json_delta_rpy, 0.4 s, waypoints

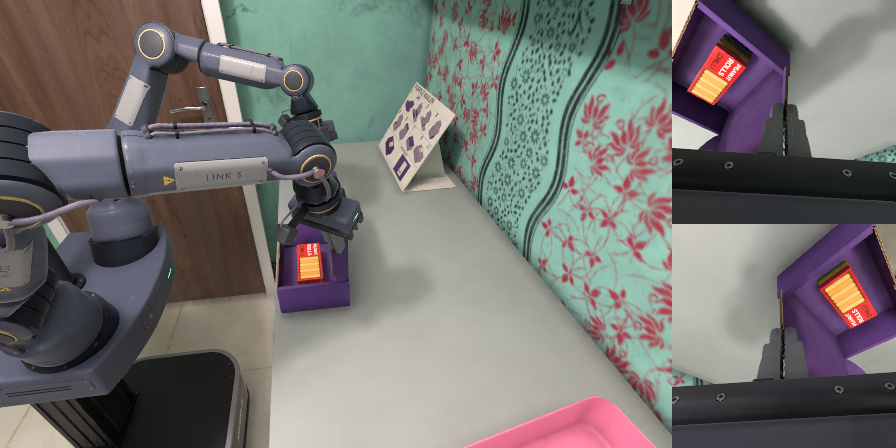R 589 -135 993, 18 27 -95, -81 59 1, 2. L 588 141 994, 19 -26 -95, 79 61 -1, 2. Base. Camera 550 -642 1402, 6 81 -58, 99 -11 -4

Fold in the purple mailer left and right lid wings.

{"right": {"position": {"x": -14.3, "y": 19.6, "z": 0.6}, "rotation": {"roll": -1.1, "pitch": 0.3, "yaw": -33.6}, "grip": 0.00}, "left": {"position": {"x": -13.9, "y": -21.2, "z": -0.4}, "rotation": {"roll": 0.4, "pitch": -0.1, "yaw": 35.4}, "grip": 0.00}, "base": {"forward": -0.1, "left": 0.0, "turn_left": 0.0}}
